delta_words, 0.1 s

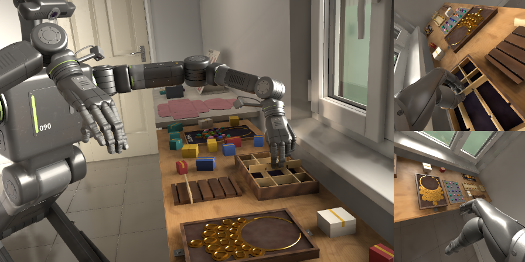R -210 209 712, 0 100 0, 79 0 -61, 96, tips 15 -12 123, 21 106 124, 4 106 125, -13 107 122, -28 104 102. L 199 408 1013, 3 99 12, -5 -12 99, 0, tips 16 -39 124, 24 -53 125, 6 -52 125, -10 -43 56, -22 -42 51. Base. Camera 466, -2 28 96, 100 8 0

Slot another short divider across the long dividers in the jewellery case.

R right 0 L right 1 near 2 ccw 1t501479491i498509496m500510495r500500500l500500500 B500500500
